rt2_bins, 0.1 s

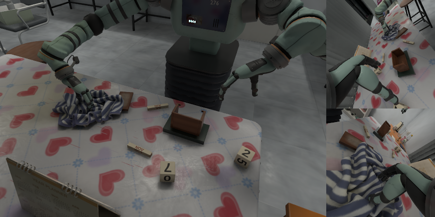R 536 -322 34, 0 0 -100, 26 97 0, 49, tips 13 9 105, 18 70 105, 4 71 105. L 472 201 202, 0 0 -100, -50 87 0, 81, tips 13 10 103, 18 -89 104, 3 -90 105. Base. Camera 963 171 530, -70 -28 -66, -39 92 3

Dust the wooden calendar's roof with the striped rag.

0 128 128 124 128 128 128 124 128 130 128 128 127 128 128 127 128 128 128 128 128 128 128 0 128 128 128 128 128 128 128 128 128 128 128 128
